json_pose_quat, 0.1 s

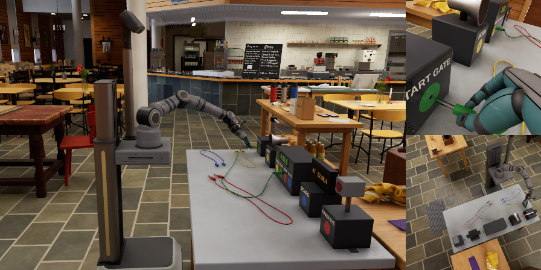R 640 114 50, 54 0 -84, 1 -100 0, 3, tips 14 28 105, 13 50 105, 6 38 53. Base. Camera 203 -1855 588, 8 97 -23, 100 -8 2
{"arm": {"position": [0.640, 0.114, 0.050], "rotation": [0.001, -0.959, -0.003, -0.284], "gripper": 0.003, "thumb": [0.014, 0.028, 0.105], "index": [0.013, 0.050, 0.105], "middle": [0.006, 0.038, 0.053]}, "base": [0.000, 0.000, 0.000]}

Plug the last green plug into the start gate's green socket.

{"arm": {"position": [0.648, 0.114, 0.050], "gripper": 0.000, "thumb": [0.015, 0.039, 0.102], "index": [0.015, 0.040, 0.102]}}
